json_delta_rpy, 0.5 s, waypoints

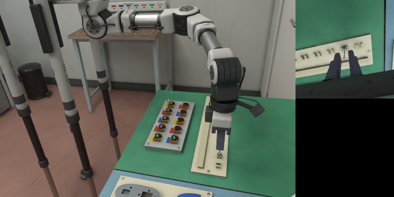R 749 -343 859, 0 0 -100, 0 -100 0, 18. Base. Camera 752 -934 1346, -29 82 -50, 95 29 -8

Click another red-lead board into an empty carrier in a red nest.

{"arm": {"position": {"x": 0.2, "y": 0.4, "z": -28.9}}, "base": {"forward": -0.2, "left": 0.1, "turn_left": 0.0}}
